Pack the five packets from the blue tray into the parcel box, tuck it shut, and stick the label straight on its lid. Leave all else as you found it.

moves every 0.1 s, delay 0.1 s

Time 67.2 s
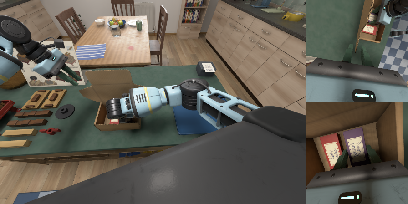C554 R462639323499594534600499507064e538573312 L413583336534594503507500400025e388547260 E481554

hold
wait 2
R500479499
R501458498
R505450496e506475511
R512453494
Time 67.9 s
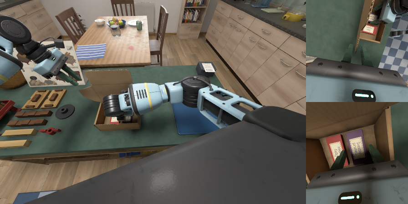C554 R462630322498594535600499506068e539569314 L413583336534594503507500400025e389547260 E481554

R529468495
R546487497
R554497498e550498509
R555501498e551498505
R555503499e553499501
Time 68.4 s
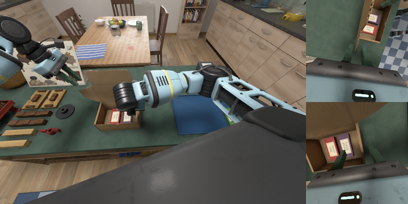C554 R480615320498594535600500507068e556562320 L413583336534594503507500400025e388547260 E481554

R554504500e554498497
R555505500e555497493
R554505501e556496489
R554505502e556495485
R554505502e556493480
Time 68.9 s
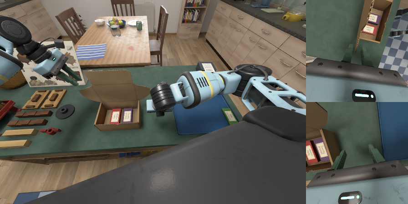C554 R510617320498594534600499507068e586561317 L413583337534594503507500400025e388547260 E481554

R554505501499501500500e556491475
R554505501e555489470
R554505502e552487465
R553504502e549485461
R553504502e545483457
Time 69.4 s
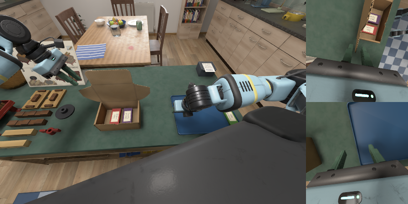C554 R540619321498594533600500506068e617555302 L413583336534594503507500400025e388547260 E481554

R554505501
R554505502
R554505502
R553504502
R554504501
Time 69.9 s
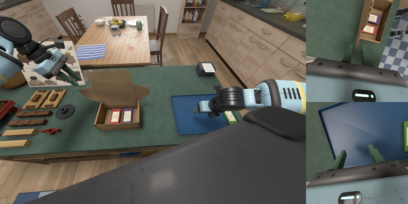C554 R570622322498594533600500506068e639546277 L413583337534594503507500400025e388547260 E481554

R554504502e514483458
R553504502500501499500e510485463
R553505502e507487467
R554505501
R554504502
